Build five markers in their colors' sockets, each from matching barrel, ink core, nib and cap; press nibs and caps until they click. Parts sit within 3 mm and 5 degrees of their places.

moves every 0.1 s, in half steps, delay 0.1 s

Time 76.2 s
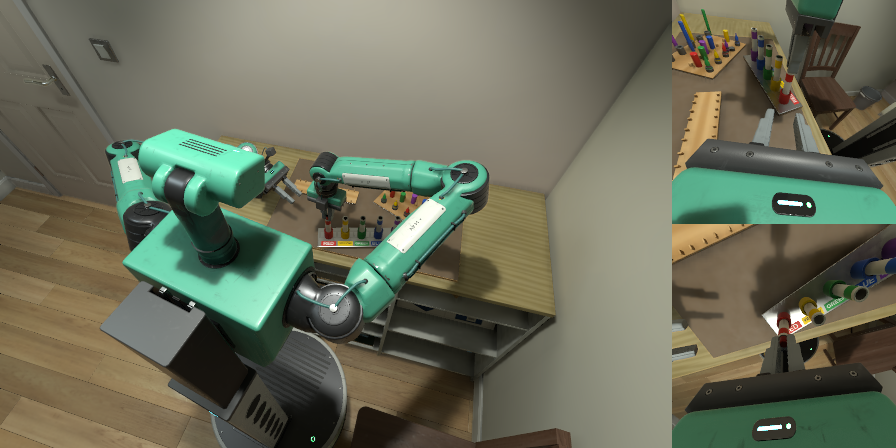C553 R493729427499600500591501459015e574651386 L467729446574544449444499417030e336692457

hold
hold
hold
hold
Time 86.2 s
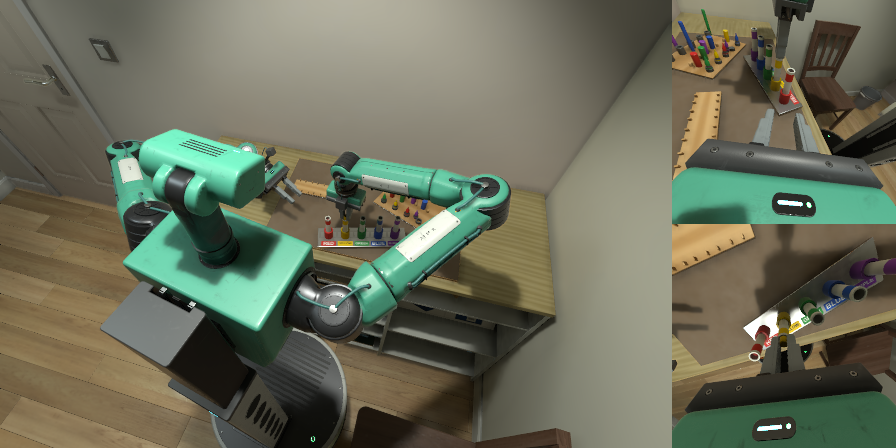C553 R508728427500600500591500459011e582651375 L467729446574544449444499417030e336693457

R500500497500500500515
hold
hold
hold
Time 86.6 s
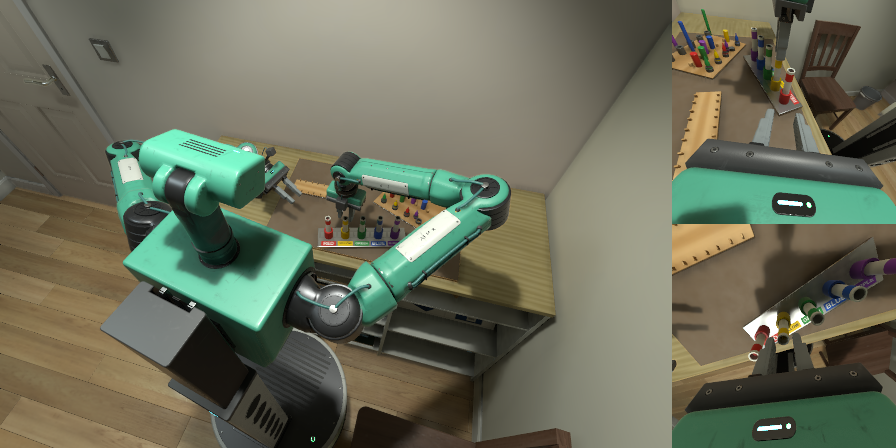C553 R508728426500600500591500459026e582651375 L467729446574544449444499417030e336693457

hold
hold
hold
hold
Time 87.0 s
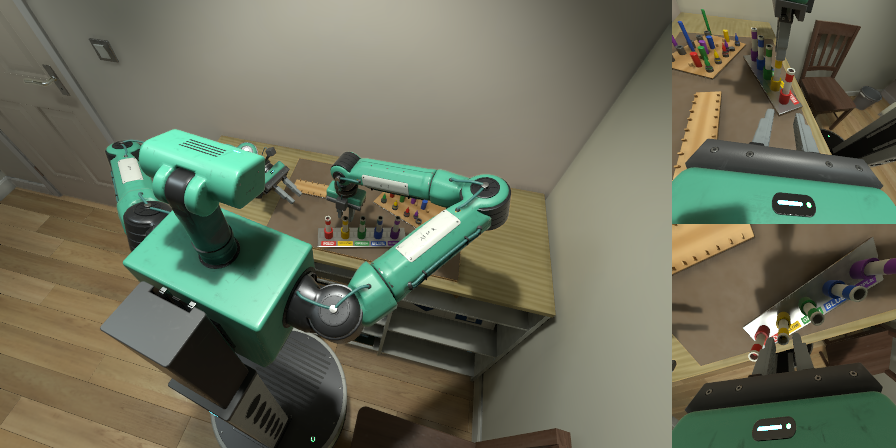C553 R508728426500600500591500459026e582651375 L467729446574544449444499417030e336693457

hold
hold
R510484502
R527472505500502500500
R556478514500504500500
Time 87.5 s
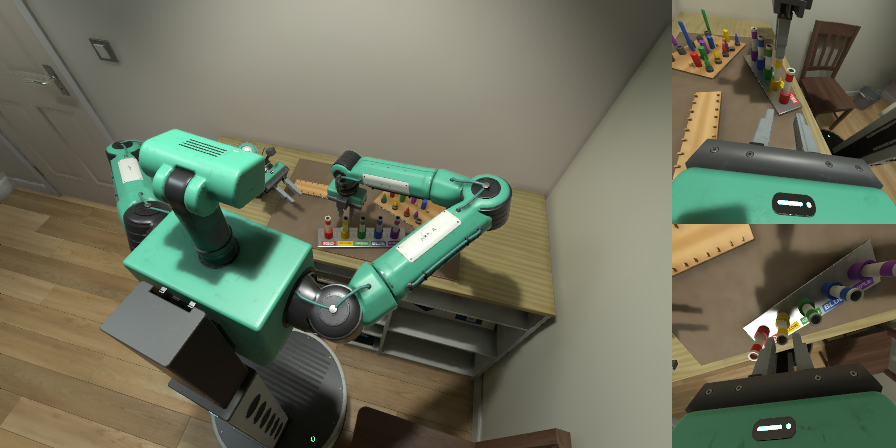C553 R509726427500600500591500459026e583650374 L467729446574544449444499417030e336693457

R583496519500504500500
R601504524500504500500
R602504526500504500500e527512456
R604504527501504499500e521510461
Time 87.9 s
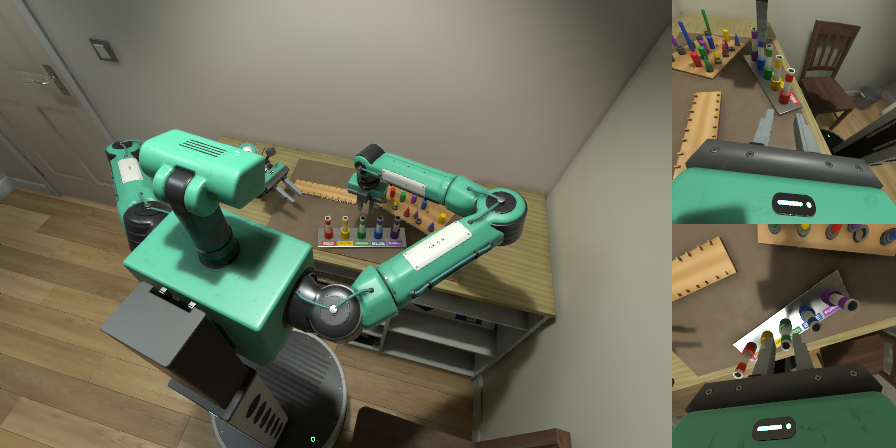C553 R527725432499600500590500456026e588652366 L467729446574544449444499417030e336693457

R601504527501504499500e518512467
R599504525501504499500e515514472
R599502525500504500500e512512478
R599504525500504500500e509512483
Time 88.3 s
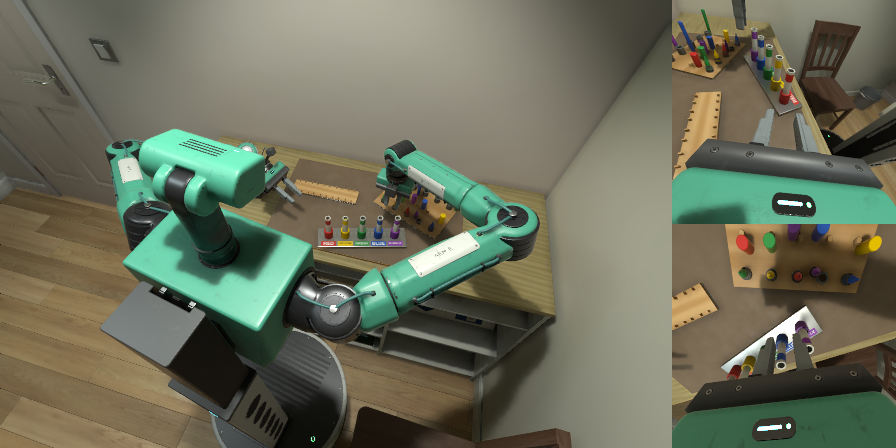C553 R551727439499600500589501454026e593655356 L467729446574544449444499417030e336692457

R601504527501506499500
R601504527
R601502527501504499500
R601502527501504499500
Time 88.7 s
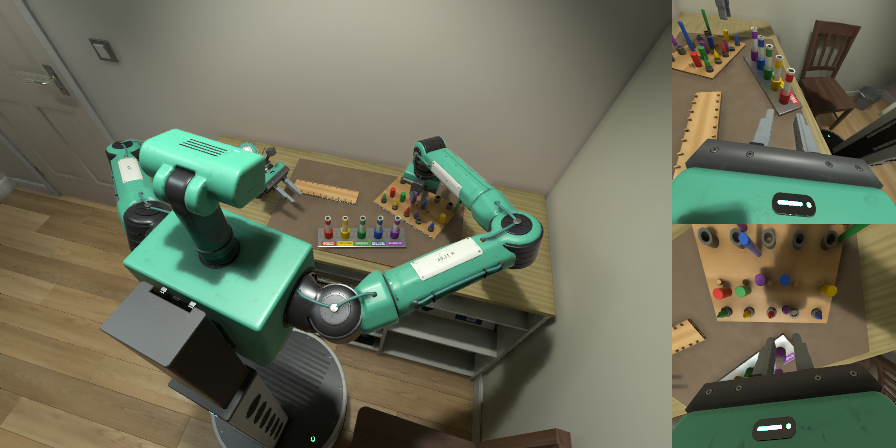C553 R573728445499600500587501451026e595658354 L467729446574544449444499417030e336692457

R601502527501504499500
R599504525501504499500
R599504525501504499500
R599502528500504497500e486510538
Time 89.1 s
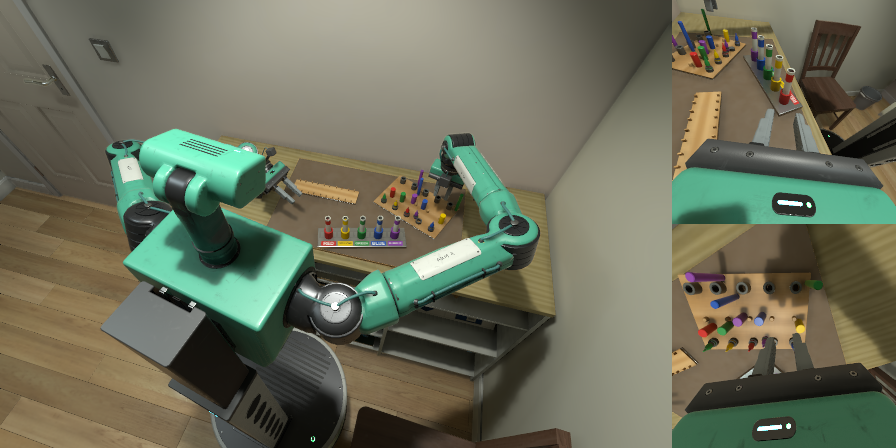C553 R592729450499600501586501448026e594660356 L468729446574544449444499417030e336692457

R592504527499504499500e481510544
R567510520501504499500
R536516510
R514512503
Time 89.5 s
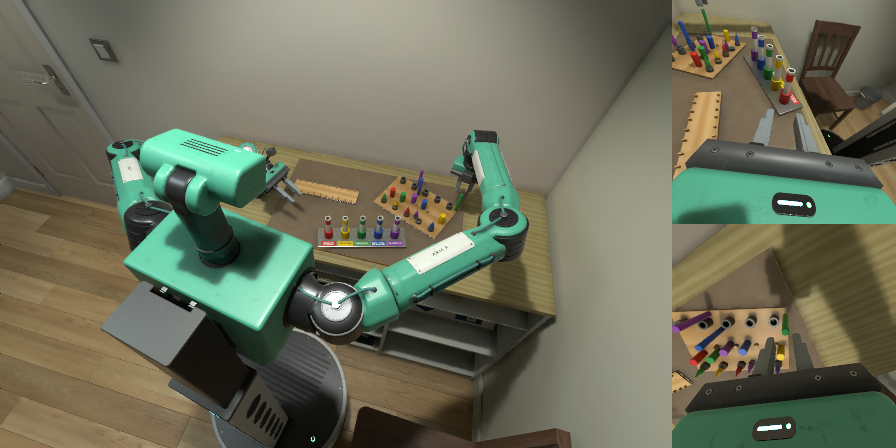C553 R609731455500600501584501446026e592662362 L468729446574544449444499417030e336692457

hold
hold
hold
R499498499
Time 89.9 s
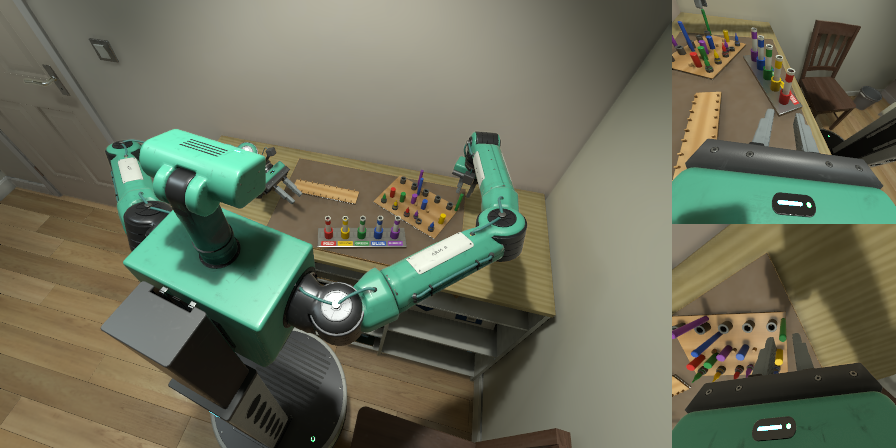C553 R610732455500600501584500446026e592664363 L468729446574544449444499417030e336692457

hold
hold
hold
R496498498
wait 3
R500506497
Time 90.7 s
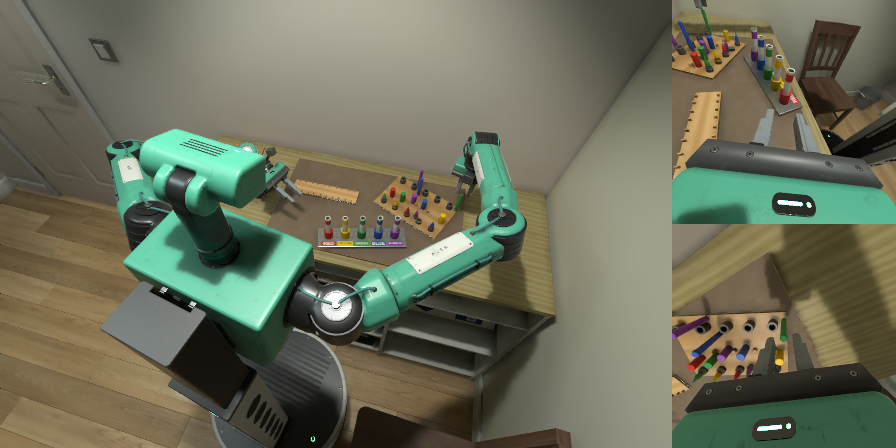C553 R609732455500600501584500446026e592664363 L468729446574544449444499417030e336692457

R500514497499502501500
R499518499
R499516499
R500510497
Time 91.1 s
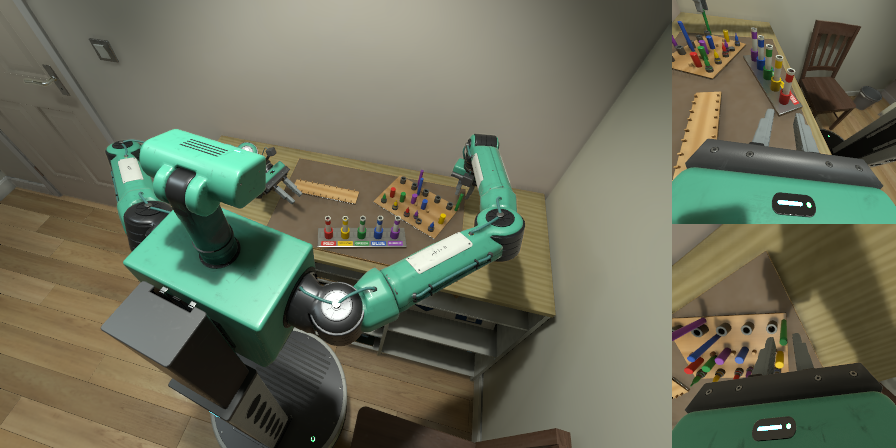C553 R609735455500600500584501445026e591665364 L468729446574544449444499417030e336692457

R500502497
hold
R499498499501500499483
hold
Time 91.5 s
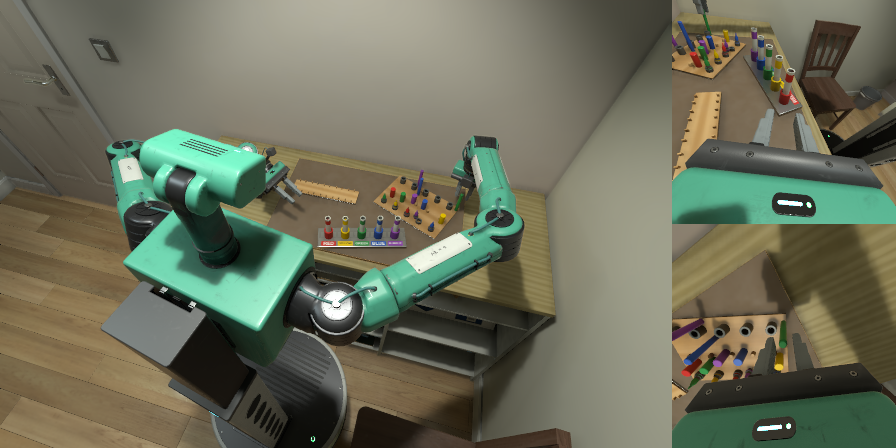C553 R610736455500600500584501445026e592666364 L468729446574544449444499417030e336692457

hold
hold
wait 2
R497468497
R492442497
